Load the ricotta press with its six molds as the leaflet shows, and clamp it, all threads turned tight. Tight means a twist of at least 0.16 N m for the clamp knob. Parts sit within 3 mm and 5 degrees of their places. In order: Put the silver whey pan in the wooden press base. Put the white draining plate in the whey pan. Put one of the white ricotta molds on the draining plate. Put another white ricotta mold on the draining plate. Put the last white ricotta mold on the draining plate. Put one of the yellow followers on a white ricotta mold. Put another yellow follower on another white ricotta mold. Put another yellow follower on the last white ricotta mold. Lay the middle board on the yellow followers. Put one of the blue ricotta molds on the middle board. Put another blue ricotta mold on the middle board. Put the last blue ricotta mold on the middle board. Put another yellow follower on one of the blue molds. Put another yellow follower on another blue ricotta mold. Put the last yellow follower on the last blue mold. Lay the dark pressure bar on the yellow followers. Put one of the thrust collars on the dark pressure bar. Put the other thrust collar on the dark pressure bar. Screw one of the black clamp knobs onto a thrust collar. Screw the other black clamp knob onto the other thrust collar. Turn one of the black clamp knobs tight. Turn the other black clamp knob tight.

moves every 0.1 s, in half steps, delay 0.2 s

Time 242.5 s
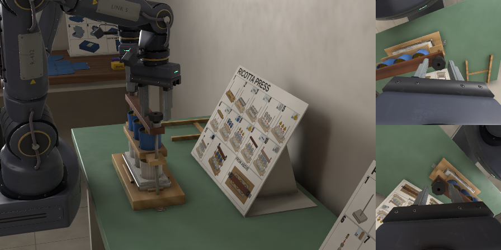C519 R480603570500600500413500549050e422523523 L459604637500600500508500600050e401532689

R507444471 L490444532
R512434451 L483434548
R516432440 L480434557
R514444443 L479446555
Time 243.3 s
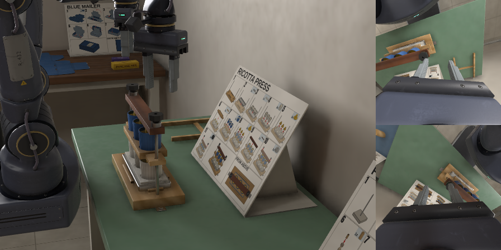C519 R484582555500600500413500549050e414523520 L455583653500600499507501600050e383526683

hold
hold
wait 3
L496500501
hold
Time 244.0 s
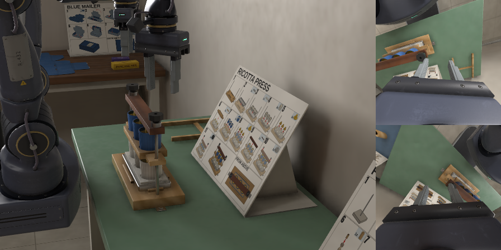C519 R485583554500600500413500549050e414523520 L454583654500600500507500600050e381526682

hold
hold
R494506510500492500500
R491514521500484500500
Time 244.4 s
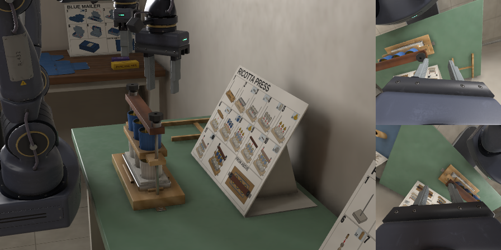C519 R485583554500600500413500549050e414523520 L454583654500600500507500600050e381526682

R490516527500476498500
R490514525500470498500
R489512523500466500500
R489512523500464500500
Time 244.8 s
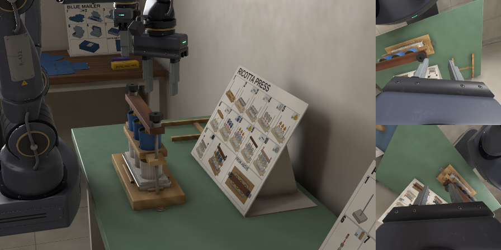C519 R484585558500600500408500539050e415523520 L454583654500600500507500600050e381526682

R491510523500464500500
R491512521500464500500
R491512521500466500500
R489512521500466500500
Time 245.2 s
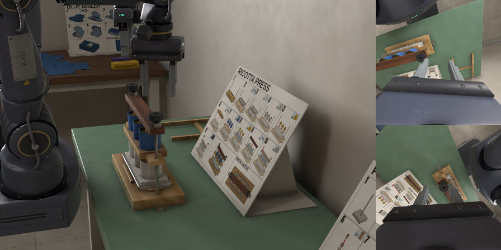C519 R482588563500600499401500514050e416523521 L454583654500600500507500600050e381526682

R489514521500464500500
R491518521500466500500
R494520516500474500500
R495524512500482500500
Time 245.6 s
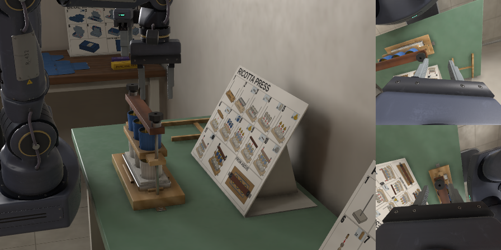C519 R480591568500600499401500487050e418523521 L454583654500600500507500600050e381526682

R495514505502490500500
R496504501
hold
hold
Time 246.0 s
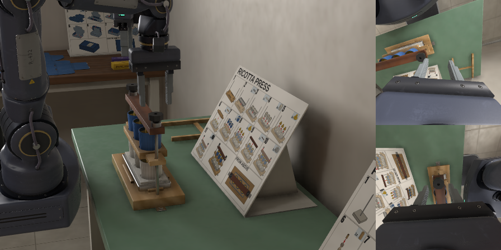C519 R480596570500600500404500473050e420523522 L454583654500600500507500600050e381526682

hold
R498500500
R498506500
R496514501
R498520499
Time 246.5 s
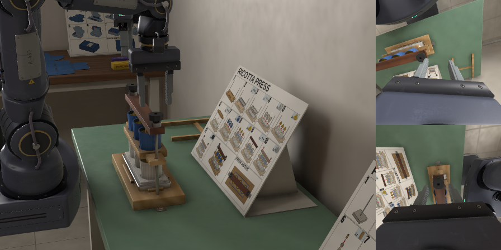C519 R480596571500600500404500473050e419523522 L454583654500600500507500600050e381526682

R498524499
R498526499
R498524500500500500495
R498516499
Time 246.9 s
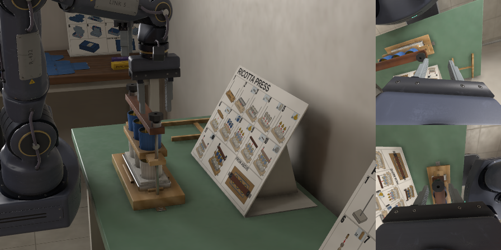C519 R479601571500600500404500473050e420523522 L454583654500600500507500600050e381526682

R498510499
R498504499500502500500
hold
hold
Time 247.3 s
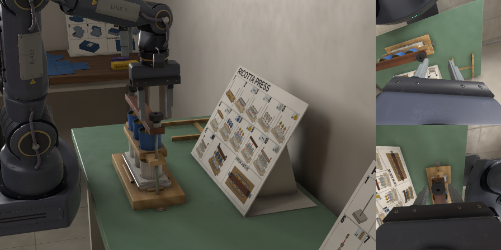C519 R479604570500600500404500473048e421523523 L454583654500600500507500600050e381526682

R498500500500500500476
hold
hold
hold
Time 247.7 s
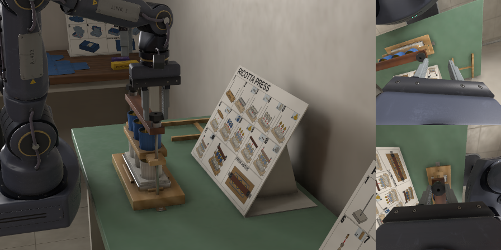C519 R479604571500600500404500474033e422523523 L454583654500600500507500600050e381526682

hold
R498498500500506500500
R498498500500512500500
R498498500500514500500
R498498500500514500500
R498498500500512500500
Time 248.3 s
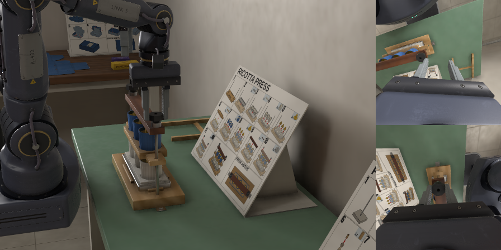C519 R479604571500600500403500477032e422523523 L454583654500600500507500600050e381526682

R498498500500512500500
R498498500500512500500
R498498499500512500500
hold
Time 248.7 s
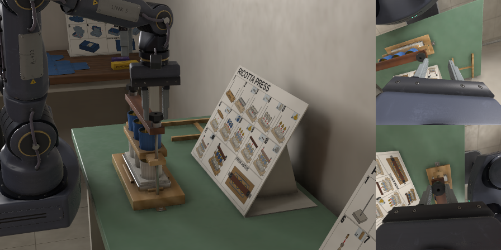C519 R479604571500600500402500482033e422523523 L454583654500600500507500600050e381526682

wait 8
R497498497500508500518
hold
hold
hold
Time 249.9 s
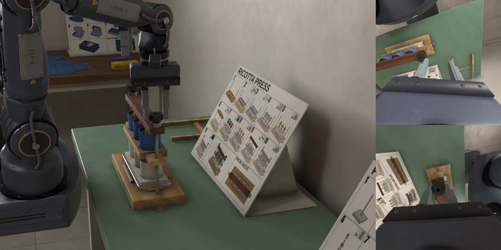C519 R479604571500600500401500483033e422523523 L454583654500600500507500600050e381526682

hold
hold
R498490500
R498476500
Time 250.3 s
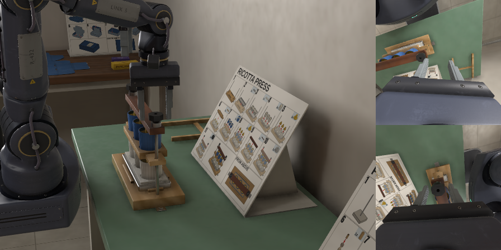C519 R479604570500600500401500486051e421523523 L454583654500600500507500600050e381526682

R499460494
R502450483
R508440465
R511434446
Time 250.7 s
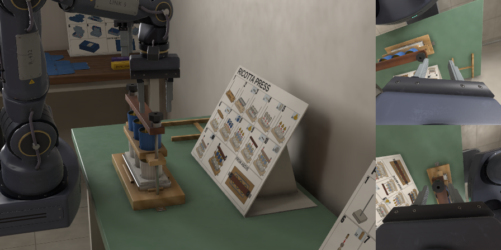C519 R480598569500600500401500487051e420523522 L454583654500600500507500600050e381526682

R513436439
R513450445
R510468458
R504490474
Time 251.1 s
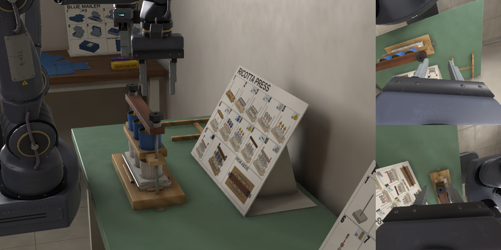C519 R482585558500600500401500487051e415523520 L454583654500600500507500600050e381526682

R500502485
hold
hold
hold
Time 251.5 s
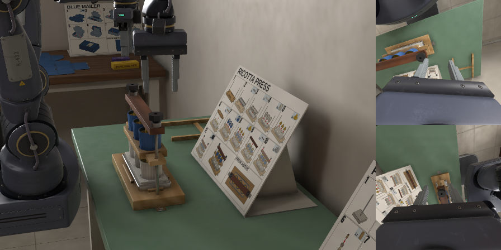C519 R484583553500600500401500487051e413523519 L454583654500600500507500600050e381526682

hold
hold
R499500502
hold
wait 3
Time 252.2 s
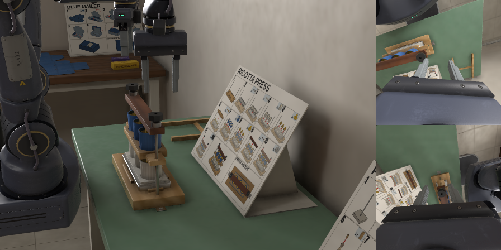C519 R484583554500600500401500487051e413523520 L454583654500600500507500600050e381526682

hold
hold
hold
hold
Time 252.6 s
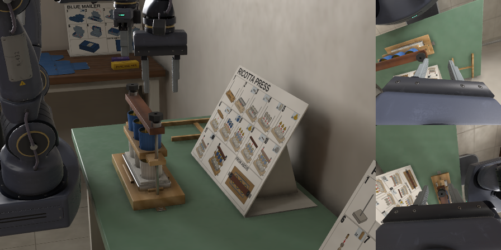C519 R484583554500600500401500487051e413523520 L454583654500600500507500600050e381526682

hold
hold
hold
hold
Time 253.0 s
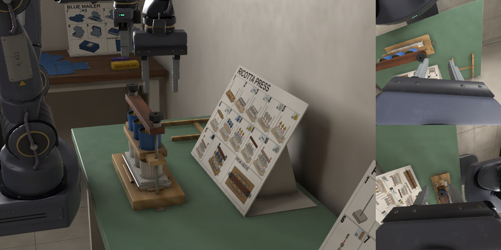C519 R484583554500600500401500487051e413523519 L454583654500600500507500600050e381526682

done
